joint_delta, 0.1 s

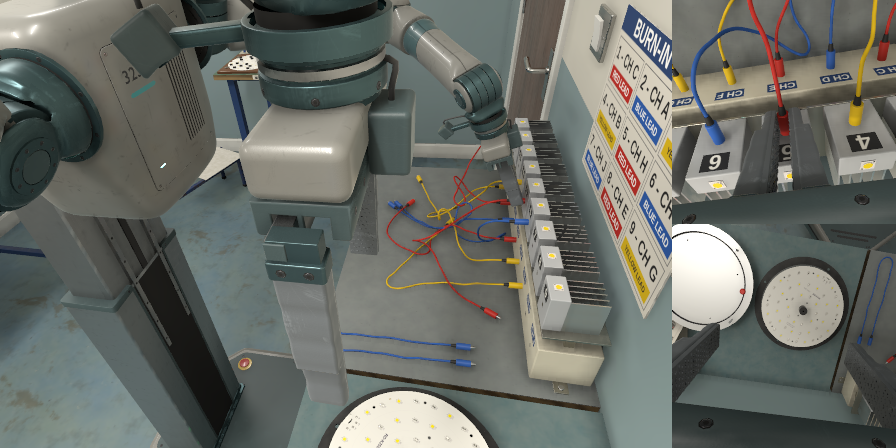R joints -22 132 31 121 -55 73 -135, 462 -330 474, 0 0 -100, 0 100 0, 128. L joints 76 47 -93 103 56 -68 62, 684 267 159, 40 -1 -92, 2 100 0, 11. Torso joints 830. Base. Camera 522 -538 720, -22 75 -62, 97 21 -9

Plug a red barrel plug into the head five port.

R499500500499500500499500 L497503501505485506506489 B500500500
